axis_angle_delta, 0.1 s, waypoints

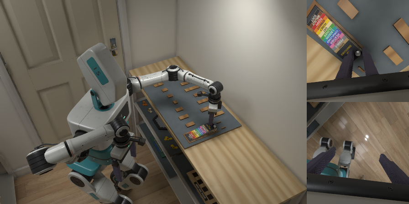R 297 -224 249, 0 0 -100, 0 -100 0, 128. L 546 358 60, 0 0 -100, -18 98 0, 25. Base. Camera 726 -838 1308, -31 67 -68, 92 39 -3

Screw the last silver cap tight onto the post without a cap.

right position: 0.0 -0.1 0.0
left position: 0.0 0.0 0.0; rotation: 0.02 0.02 1.00 0.2; gripper: 2.3
base: 0.0 0.0 0.0
